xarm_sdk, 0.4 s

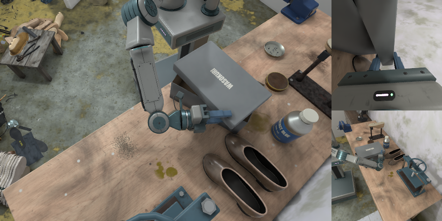R 231 653 130, -91 41 0, 0 0 100, 35. Camera 565 781 733, -25 -36 -90, -87 50 4
arm.set_servo_cartesian([231.3, 653.1, 130.2, 89.9, -0.1, -114.1])
arm.set_gripper_position(267)

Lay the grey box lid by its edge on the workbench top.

arm.set_servo_cartesian([231.8, 653.1, 141.9, 89.9, 0.0, -114.1])
arm.set_gripper_position(237)
